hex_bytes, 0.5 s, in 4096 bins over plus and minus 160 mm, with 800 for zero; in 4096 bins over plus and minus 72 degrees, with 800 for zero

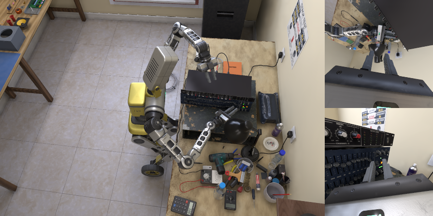R 375 1618 954, 80 -6 59, 55 -33 -77, 21. L 215 1382 1030, 30 77 -56, 88 0 48, 29. Base. Camera 2587, -5 85 52, 100 6 0

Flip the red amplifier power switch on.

8057FD7838047F780DCEF800800800800800800BC0800800800
